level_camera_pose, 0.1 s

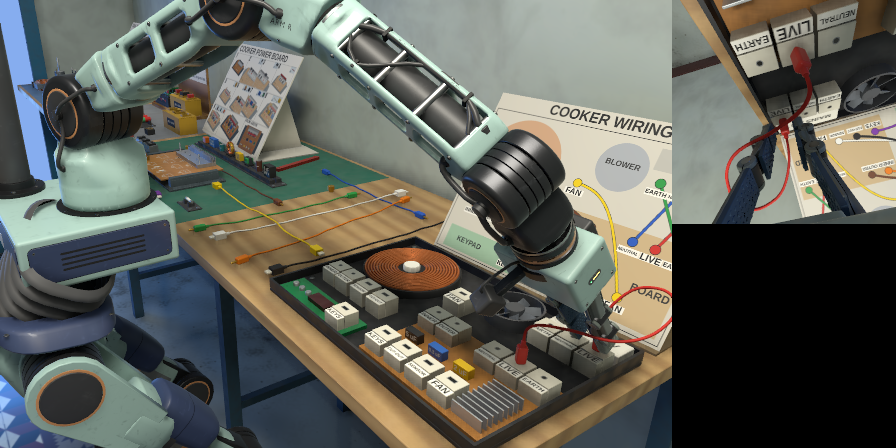R 300 385 615, 51 78 36, -56 -2 83, 25. Base. Camera 1257, 0 38 93, 100 0 0
R575596404551578536444498583025 B500500500

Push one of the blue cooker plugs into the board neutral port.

R571589401551577538443497582025
